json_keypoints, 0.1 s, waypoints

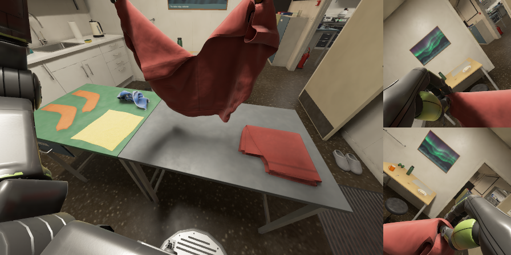R 586 -25 1345, 50 7 -86, 85 13 51, 0, tips 18 47 121, 19 61 126, 4 58 125, -13 51 121, -28 53 109. L 574 378 1344, 51 -5 -86, -86 7 -51, 0, tips 13 -52 119, 24 -58 127, 3 -55 125, -12 -49 122, -28 -51 110. Base. Head 15 44. Camera 103 23 1332, 70 19 -69, 26 -97 0
{"right": {"points": [525.9, -33.5, 1448.5, 577.4, -26.0, 1339.9, 594.5, -23.5, 1350.1], "thumb": [18.1, 46.7, 120.7], "index": [19.1, 60.8, 126.2], "middle": [4.2, 57.5, 125.3], "ring": [-13.0, 50.9, 121.4], "little": [-27.7, 52.6, 109.1]}, "left": {"points": [513.3, 383.1, 1447.3, 565.4, 378.4, 1338.8, 582.6, 377.0, 1349.0], "thumb": [13.5, -51.8, 119.2], "index": [23.9, -58.5, 126.7], "middle": [3.4, -54.7, 125.3], "ring": [-12.2, -49.2, 121.7], "little": [-27.6, -51.0, 109.6]}, "base": [0.0, 0.0, 0.000], "head": [0.262, 0.763]}

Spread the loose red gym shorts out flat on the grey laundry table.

{"right": {"points": [525.6, -33.1, 1448.2, 577.2, -25.5, 1339.7, 594.2, -23.0, 1349.8], "thumb": [20.8, 75.6, 102.5], "index": [19.7, 34.6, 114.6], "middle": [4.3, 45.9, 119.6], "ring": [-13.0, 50.8, 121.4], "little": [-27.6, 53.0, 109.1]}, "left": {"points": [513.0, 383.2, 1447.6, 565.2, 378.4, 1339.1, 582.3, 377.0, 1349.3], "thumb": [20.3, -77.3, 102.6], "index": [19.0, -31.7, 114.4], "middle": [4.7, -43.4, 119.7], "ring": [-12.2, -50.0, 121.7], "little": [-27.4, -51.9, 109.6]}}
